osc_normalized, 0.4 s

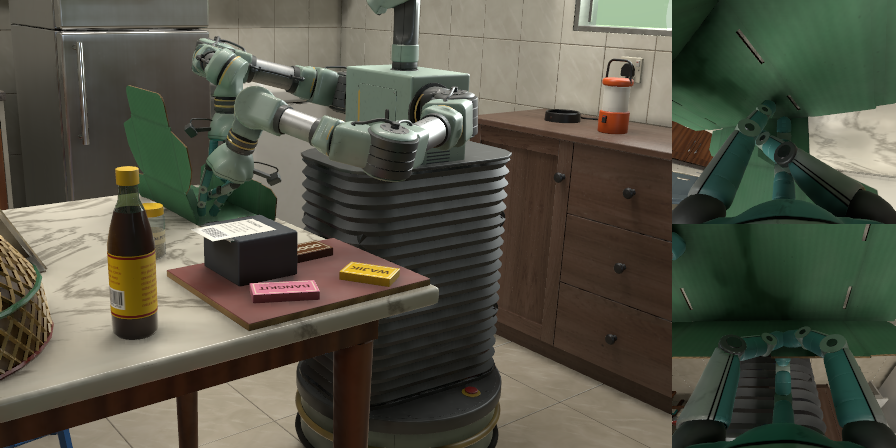R 471 -29 54, 1 1 -100, -47 -88 -1, 0, tips 0 -6 142, 6 2 141, -9 4 141. L 568 100 27, 24 -36 -90, 0 93 -37, 29, tips 0 -34 130, 13 -12 155, -14 -8 155. Base. Camera 1194 1570 453, -51 -81 -27, -85 53 2

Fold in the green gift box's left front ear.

[0.002, 0.008, -0.001, -0.004, -0.002, 0.001, 0.85, 0.000, 0.000, 0.000, 0.000, 0.000, 0.000, 0.000, 0.000, 0.000, -0.132, 0.446, 0.055, -0.100, 0.035, -0.019, 0.57, 0.000, 0.000, 0.000, 0.000, 0.000, 0.000, 0.000, 0.000, 0.000, 0.000, 0.000, -0.001]
